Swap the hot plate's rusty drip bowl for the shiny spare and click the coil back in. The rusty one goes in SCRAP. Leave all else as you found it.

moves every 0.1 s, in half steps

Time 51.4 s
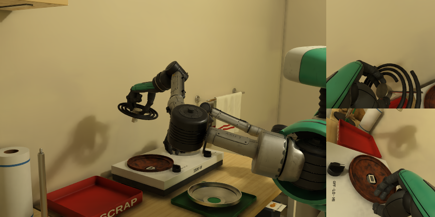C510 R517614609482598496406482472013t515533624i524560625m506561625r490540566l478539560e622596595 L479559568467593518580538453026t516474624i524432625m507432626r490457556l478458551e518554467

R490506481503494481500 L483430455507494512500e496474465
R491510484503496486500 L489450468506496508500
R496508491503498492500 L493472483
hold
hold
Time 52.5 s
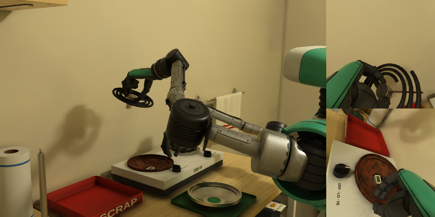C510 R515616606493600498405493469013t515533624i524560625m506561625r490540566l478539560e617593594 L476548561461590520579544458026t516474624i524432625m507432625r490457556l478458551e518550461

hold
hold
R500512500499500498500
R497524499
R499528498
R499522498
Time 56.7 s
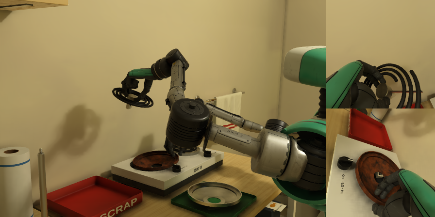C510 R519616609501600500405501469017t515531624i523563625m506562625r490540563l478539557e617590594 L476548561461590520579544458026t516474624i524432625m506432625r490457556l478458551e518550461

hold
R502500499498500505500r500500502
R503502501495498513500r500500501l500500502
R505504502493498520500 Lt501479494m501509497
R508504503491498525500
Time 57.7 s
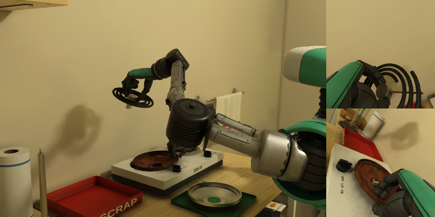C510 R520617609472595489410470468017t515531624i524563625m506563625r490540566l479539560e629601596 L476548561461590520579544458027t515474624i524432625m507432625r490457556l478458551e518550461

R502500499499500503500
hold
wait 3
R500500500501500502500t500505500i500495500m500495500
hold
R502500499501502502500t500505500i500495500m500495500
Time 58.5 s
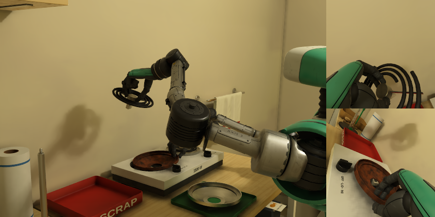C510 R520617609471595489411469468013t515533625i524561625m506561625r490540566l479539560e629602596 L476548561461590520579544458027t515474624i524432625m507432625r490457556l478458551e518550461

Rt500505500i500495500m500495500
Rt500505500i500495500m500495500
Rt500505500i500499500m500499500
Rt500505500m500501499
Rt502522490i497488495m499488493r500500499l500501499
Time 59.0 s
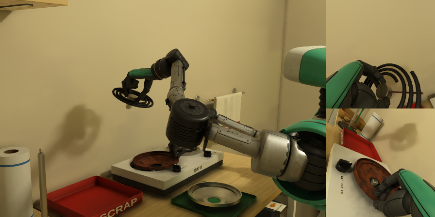C510 R520617609470595490410469468003t515540625i524557626m506558626r490540566l479539560e630602596 L476548561461590520579544458027t515474624i524432625m507432625r490457556l478458551e518550461

Rt506541474i494475488m498475486r500500497l501500497
Rt510551456i492466480m497467478
Rt510550458i492468481r500500497l501501497
Rt510548459i492468480m497468477r500500497l501501497
Rt511546461i492467480
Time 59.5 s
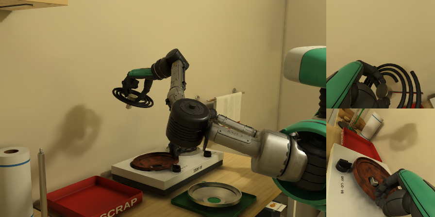C510 R520617609470595490410469468000t514546622i524555626m507557626r490540562l479540556e630602596 L476548561461590520579544458027t515474624i524432625m507432625r490457556l478458551e518550461

Rm497467476r500500497l500500498
R500496500
R503478501498500505500r500501497l500500498
R502454499497500512500
R496434491494500518500 Lt502478494
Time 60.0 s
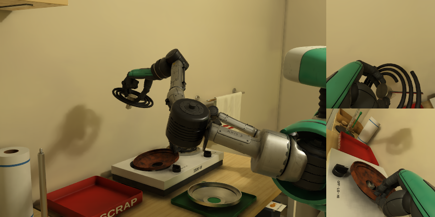C510 R520611609465593488412463469000t514547621i524556626m506558627r490541558l479540553e630602596 L476548561461590520579544458027t515474624i524432625m507432625r490457556l478458551e518550461

R486426478493502518500t511544463i492466478m497466474r500501498l500501498
R468446455495506513500
R448472435497508508500
R436492421500508504500t511544464r500501499l500501499
R434498417501510502500
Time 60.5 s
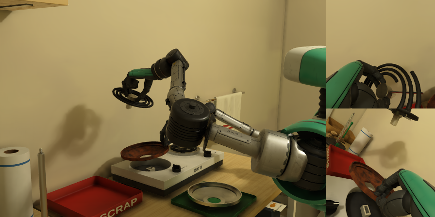C510 R509602596457589487414455474000t514547621i524555626m507558627r490541556l478541551e625602594 L476548561461590520579544458027t515474624i524432625m507432625r490457556l478458551e518550461

R435500419500510500500
R438500420499510503500t512543465m497465473r499501500
R436500421499510503500
R435502419501510502500
R435502419501510502500
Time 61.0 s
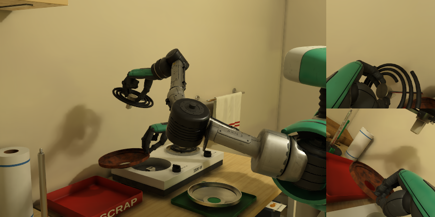C510 R490603572456589492412455483000t514547621i524555626m506558627r490543556l478542550e611602585 L476548561461590520579544458027t515474624i524432625m507432625r490457556l478458551e518550461

R436500421501510502500e446488460
R436500421500510500500t512543466i492466478m497464472e446484454
R436502421500512500500e444484445 Lt503478493m499509497
R439510422501510502500e448486439
R442518425501510502500e455480445
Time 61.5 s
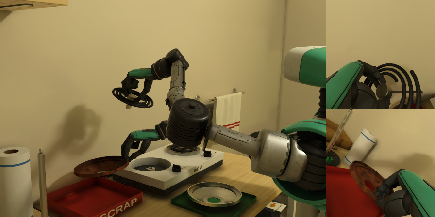C510 R475604553455589495411455490000t514547621i524555626m506558627r490543556l478542550e597598571 L476548561461590520579544458026t516474624i524432625m506432625r490457556l478458551e518550461

R453540440501508502500e467480462
R465558458501506502500e479486476
R481562480e492494491
R492550492498502501500e499498498
R500528500t512542467m497464471e503502503
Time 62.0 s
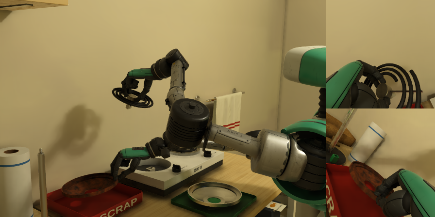C510 R466618543455589497411455495000t514547621i524555626m506558627r490543556l478542550e591594565 L476548561461590520579544458026t516474624i524432625m506432625r490457556l478458551e518550461

hold
hold
hold
hold
R499502507503500507500
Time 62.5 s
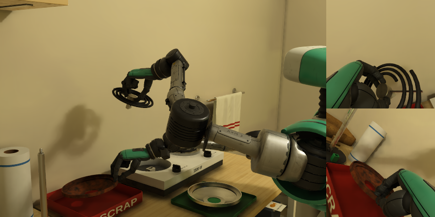C510 R466618543455589497411454495000t514547621i524555626m506558627r490543556l478542550e591594565 L476548561461590520579544458026t516474624i524432625m506432625r490457556l478458551e518550461

R497504512504500516500t512542468i491465478m497463470e509506511
R496508517504500520500e513508516
R496512517504500520500e511514511
R498532512503500512500e507518501
R497544503502500506500e503512497
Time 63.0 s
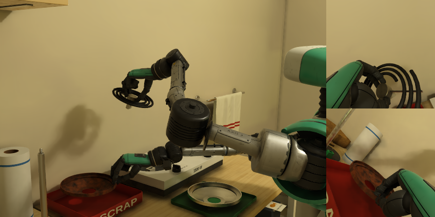C510 R465624547443582501418443493000t515546622i524555626m506558627r490543556l478542550e594597568 L476548561461590520579544458026t516474624i524432625m506432625r490457556l478458551e518550461

R498548501e500508496 Lt501478493
R500544500e499506494
R502532499e499504494
R502522499e500502496
R502512499
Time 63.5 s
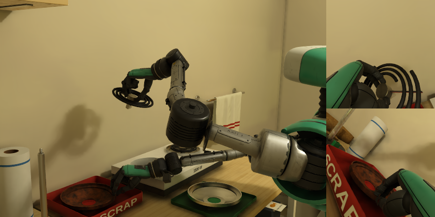C510 R464633547443582501418443493000t515546622i524555626m506557627r490543556l478542550e594598566 L476548561461590520579544458026t516474624i524432625m506432625r490457556l478458551e518550461

Rm497463469
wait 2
Rt506524487i495481491m498478487
Rt500501500i500499500m500499500
Rt500499500i499501500m500501500
Rt500500499i498503500m499501499
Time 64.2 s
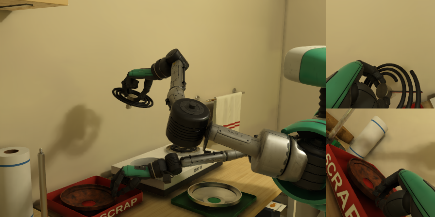C510 R464633547443582501418443493000t514544623i526556626m507560628r490543556l478542550e594598566 L476548561461590520579544458026t516474624i524432625m506432625r490457556l478458551e518550461

Rt501499499i498502500m499501499
Rt501498499i499502499m500501499
Rt501489501i500507499m500506498r500500503l500499503
Rt501486502i499507499r500499504
Rt500489502i499504500m500504498r500498507l501498506
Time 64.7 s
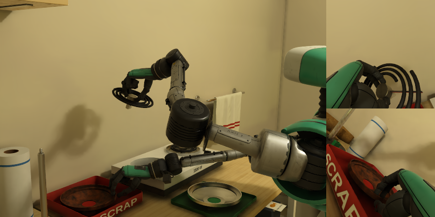C510 R464633547443582501418443493014t515535623i525563625m507565626r490542558l478541553e594599566 L476548561461590520579544458026t516474624i524432625m506432625r490457556l478458551e518550461

Rt500495502i499500500m500499500l501499503
Rt500500501m500497500r500500503
R500500500m500497500r500500502l501499503
Rt500501500m500498500r500500502
hold
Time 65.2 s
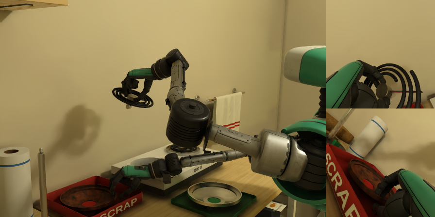C510 R464633547443582501418443493018t515531624i524563625m507564625r490541564l479539558e594599566 L476548561461590520579544458026t516474624i524432625m506432625r490457556l478458551e518550461

R506488499r500500502l500500502
R513468499
R515444500
R513424501
R529424503499496498500
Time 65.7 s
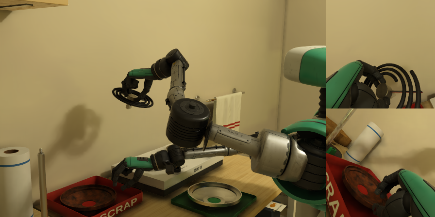C510 R466625547442582501418443493017t515531624i524563625m507563625r490541566l479539560e596596571 L476548561461590520579544458026t516474624i524432625m506432625r490457556l478458551e518550461

R561444507498492496500e542476567
R588470513500490496500e564488579
R600488516500490496500e576496576
R604498515499488494500
R606500514499488494500
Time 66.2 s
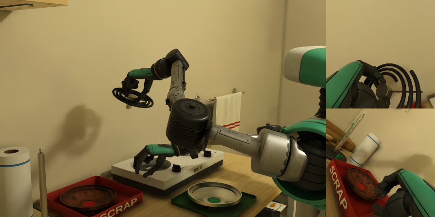C510 R488614550445583497418445486017t515531624i524563625m507563625r490541566l479539560e612593590 L476548561461590520579544458026t516474624i524432625m506432625r490457556l478458551e518550461

R606500514499488494500
R606500514499488494500
R606500514499488492500
R606502514499488492500
R604500515499486494500e596462531
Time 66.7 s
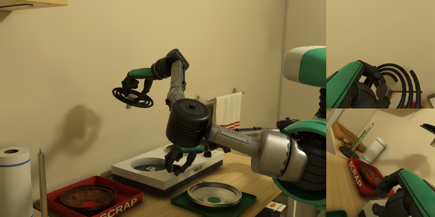C510 R514614554449586492417449478017t515531624i524563625m507563625r490541566l479539560e636589603 L476548561461590520579544458026t516474624i524432625m506432625r490457556l478458551e518550461

R604500515499486494500e597458524
R604498515498488494500e599458514
R605500512498488494500 Lt500479493
R603500513499488494500
R604500515499488494500
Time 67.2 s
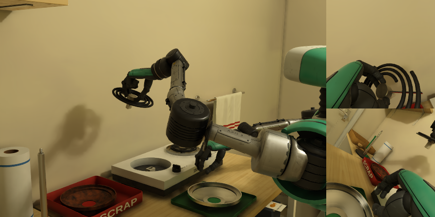C510 R544614558455588486418453468017t515531624i524563625m507563625r490541566l479539560e663579606 L476548561461590520579544458026t515474624i524432625m506432626r490457556l478458551e518550461

R604498515499488494500
R604498515499488494500
R597508513499488494500
R585526512498490494500
R562540508498492496500
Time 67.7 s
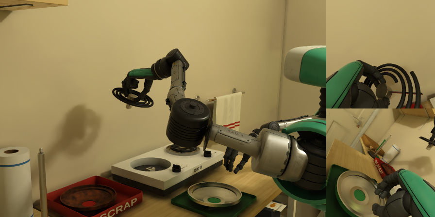C510 R569615561460590482419456461017t515531624i524563625m507563625r490541566l479539560e689572598 L476548561461590520579544458026t514474624i524432625m506432626r490457556l478458551e518550461

R533548506
R512538503 Lt503478493
R503520503
hold
hold
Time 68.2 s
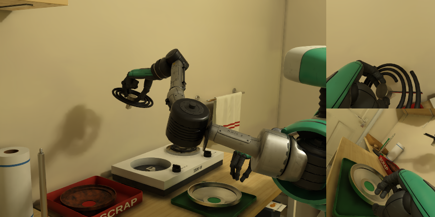C510 R575624562462590481419457459017t515531624i524563625m507563625r490541566l479539560e692572596 L476548561461590520579544458026t515474624i524432625m506432626r490457556l478458551e518550461

hold
hold
R495512493
R490524487502500499500
R488528488
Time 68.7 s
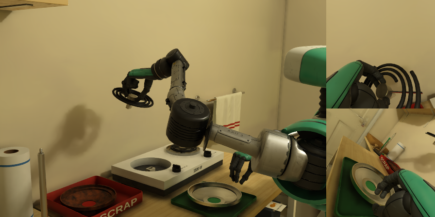C510 R575626562462591481419458459017t515531624i524563625m507563625r490541566l479539560e690573597 L476548561461590520579544458026t515474624i524432625m506432626r490457556l478458551e518550461

R489528489
R492526491
R493520494
R497510497
hold
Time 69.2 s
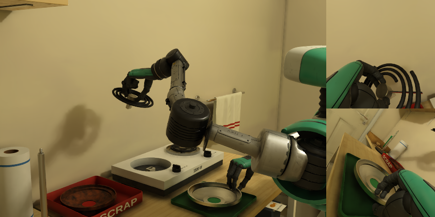C510 R572633559462591481419458459017t515531624i524563625m507563625r490541566l479539560e686575599 L476548561461590520579544458026t515474624i524432625m506432626r490457556l478458551e518550461

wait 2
R500500500
Rt500502500i500498500m500497500
R502500499t500504500i500496500m500495500
Rt500504500i500496500m500495500
R502500499501500497500t500504500i500495500m500494500
Rt500504500i500495500m500494500
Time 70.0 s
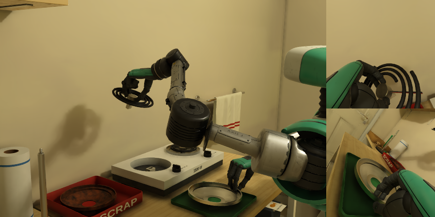C510 R572633559463591482419459458009t515535624i524559625m507558626r490541566l479539560e686575599 L476548561461590520579544458026t515474624i524432625m506432626r490457556l478458551e518550461

Rt500504500i500495500m500494500
Rt500504500i500495500m500494499
Rt500501500i500495500
Rt501512496i499495498m499494497r500500499l500500499
Rt505535482i496484492m498484490r500500497l500500498
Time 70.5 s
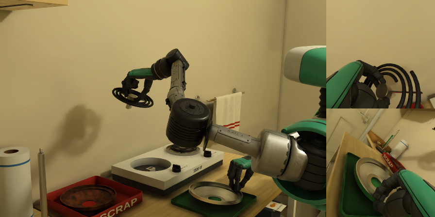C510 R572633559463591482419459458000t515538624i524553626m507553626r490541566l478539559e686575599 L476548561461590520579544458026t515474624i524432625m506432626r490457556l478458551e518550461

Rt509551462i493475484m497475481l501500497
Rt510553456i493472482m497472479r500500497l501501497
Rt510552457i492471482m497471479r500500497
Rt510551458l501501498
Rt509550459i493470481m497470478r500500497l500500498
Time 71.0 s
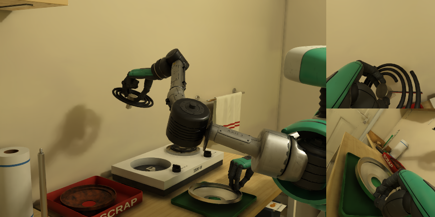C510 R572633559463591482419459458000t516542623i523554625m506553625r490541561l479540555e686575599 L476548561461590520579544458026t515474624i524432625m506432626r490457556l478458551e518550461

R500496500l500500498
R499476503499500503500
R496452506r500501497l500501498
R491428508497500503500
R484412513497500503500t509549461m497469477r500501497l500501498
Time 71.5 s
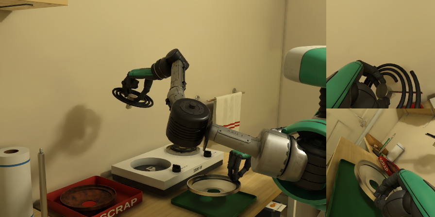C510 R571624560462590481419457459000t516543622i523554625m506553626r490541558l478541553e688574599 L476548561461590520579544458026t515474624i524432625m506432626r490457556l478458551e518550461

R471412523497502503500
R455424537499506503500
R437448551499510503500r500501499l500501499
R425468560498512501500e437500527
R419484565500514500500e430500525
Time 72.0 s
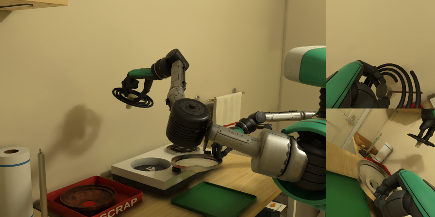C510 R557607571460590482418456465000t516542622i523554625m506553626r490542556l478542551e678573603 L476548561460590520579544458026t515474624i524432625m506432626r490457556l478458551e518550461

R417494566502514499500e427500522
R417500566502514499500
R417500566502514499500
R417498566502516499500
R417500566502516499500
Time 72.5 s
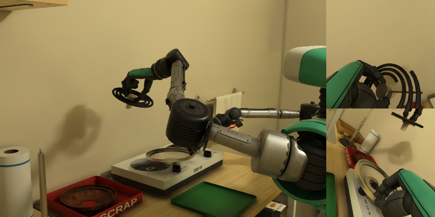C510 R532606591460591488412458476000t516542622i523554625m506553626r490543556l478542551e658574607 L476548561460590520579544458026t515474624i524432625m506432626r490457556l478458551e518550461

R421506564502514499500t508548462m497469476e426502501
R427516559502512499500e429502497
R445526545503508501500
R465532530
R485522515
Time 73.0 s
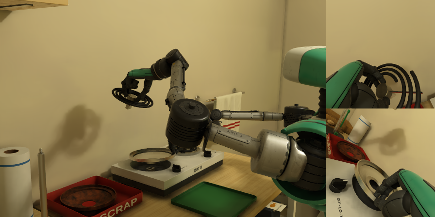C510 R517612602460591491410459482000t516542622i523554625m506553626r490543556l478542551e641576606 L476548561461590520579544458026t515474624i524432625m506432626r490457556l478458551e518550461

hold
hold
R502498499 Lt503478493i498510497
hold
hold
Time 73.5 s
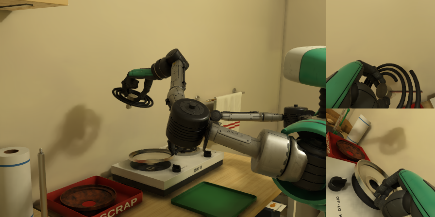C510 R517612603460591491411459482000t516542622i523554625m506553626r490543556l478542551e641577606 L476548561461590520579544458026t516474624i523432625m506432626r490457556l478458551e518550461

R497512499505500502500
R495524498510500502500
R494530496509500501500
R495526498507500501500
R500522500t507548463i492469480m496469475
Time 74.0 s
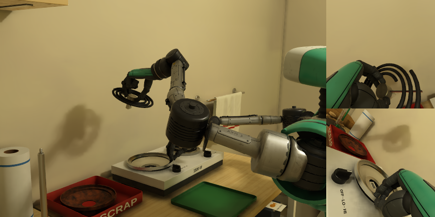C510 R516618603459591497411460479000t516542622i523554625m506553626r490543556l478542551e639578606 L476548561461590520579544458026t516474624i523432625m506432626r490457556l478458551e518550461

R503516501
R503508501499500503500
hold
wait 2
Rt502528486i496483492m498482489
Rt501500500i500499500m500499500
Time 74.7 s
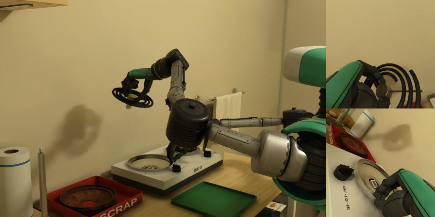C510 R516620603458591497411459479000t515542623i524554625m507553626r490543556l478542551e640580606 L476548561461590520579544458026t516474624i523432625m506432626r490457556l478458551e518550461

Rt500499500i500501500m500501500
Rt500499500i500501500m500501500
Rt500499499i500501499m500501499
Rt500498499i500502499m500502499
Rt500491500i500507499m500509498r500500503l500499503
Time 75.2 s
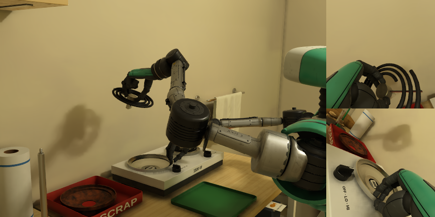C510 R516620603458591497411459479002t516539622i524557625m507557626r490543556l478542551e640580606 L476548561461590520579544458026t516474624i523432625m506432626r490457556l478458551e518550461

Rt500489502i500508500m500509499r500499504 Lt501479493m501510496
Rt499488502i499505500m500506499r500498507l501498506
Rt499488503m500501500l500499503
R500502500t499488503m500498500r500500504l500500503
R500502500i500499500r500500502l500500502
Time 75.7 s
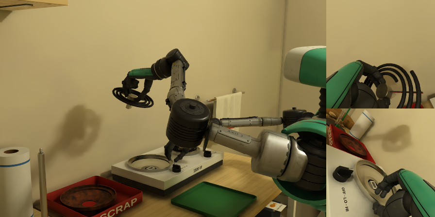C510 R515619603458591497412458479016t515532623i523564625m507564625r490541563l478540556e640580606 L476548560461590520579544458027t516474624i523432625m507432625r490457556l478458551e518550461

Rt499489502r500500502
R503504501t499490502
R507494501t499490502r500500502l501500501 L503506507
R517476504 L508522518498502496500
R528460514500502500500 L514544533494506492500
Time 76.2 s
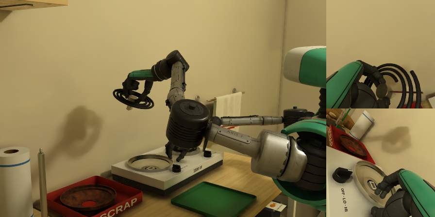C510 R516618603458591497411459479023t514525625i524563625m507563625r490541566l478540558e641579606 L477549561461590520579544457027t516474624i523432625m507432625r490457556l478458551e518551462

R543448530497504503500t501504499l500499501e546478506 L517560545490508487500
R557448543496506506500t501508499e559484505 L520570552489508485500
R567452554495508509500t501508499e572490502 L521574554491508484500
R569456560493508509500t500505499 L522576556491508484500
R566458559493508509500 L522576556491510484500
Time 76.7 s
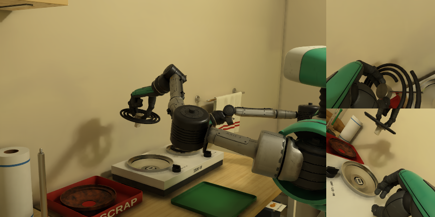C510 R530605614454589497413454486019t515529625i524563625m507563625r490541566l478539559e657575607 L481568574475596515581530449027t516474624i523432625m507432625r490457556l478458551e521556474

R559466551494508507500 L522576556489510485500
R547472539496506506500 L519578555489508485500
R530482524497504503500 L520576552492508486500
R511492511 L520574546495506487500e530520546
L518570538496504491500
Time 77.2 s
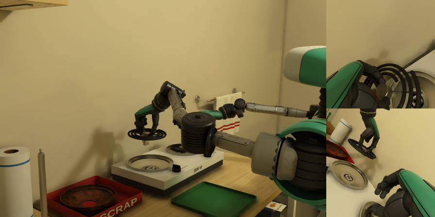C510 R542598624449586496415448492017t515530624i524563625m507563625r490541566l478539559e666575606 L488591590491599507579512440027t516474624i523432625m507432625r490457556l478458551e528563489

R499498498 L516566528
L514560522499502498500
L511550515
L510532509
hold
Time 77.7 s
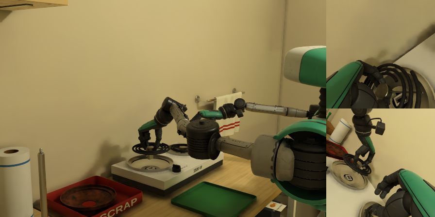C510 R542598624449586496415449492017t515530624i524563625m507563625r490541566l478539559e666575606 L491606596493600506578509438027t515474624i523432625m507432625r490457556l478458551e532569494

L500498500
hold
hold
L502498499
L502500499
L500516500498496501500
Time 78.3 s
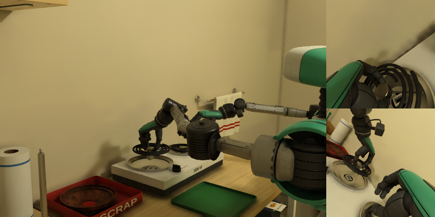C510 R542598624449586496415449492017t515530624i524563625m507563625r490541566l478539559e666575606 L491606596493600506578509438027t515474624i523432625m507432625r490457556l478458551e532569495

L500532500496494500500
L503536501
L503528501
L499518498
L499514498t502478493i499509498
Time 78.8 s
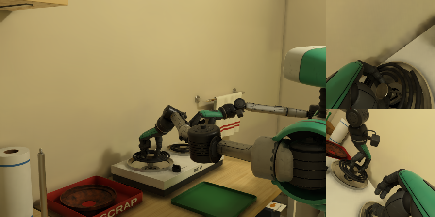C510 R542598624449586496415449492017t515530624i524563625m507563625r490541566l478539559e666575606 L491615596493600504580508440027t515474624i523432625m507432625r490457556l478458551e533573496

L499512498
L502512499
L502512499
L502510499
L499506498500498500500
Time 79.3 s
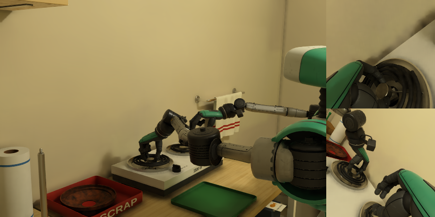C510 R542598624449586496415449492017t515530624i524563625m507563625r490541566l478539559e666575606 L491618596493600504580508440027t516474624i524432625m507432625r490457556l478458551e533575496

hold
L502498499
hold
L500500500t503474491i498512497m499512495
L500506500t505462483i497518494m498518492
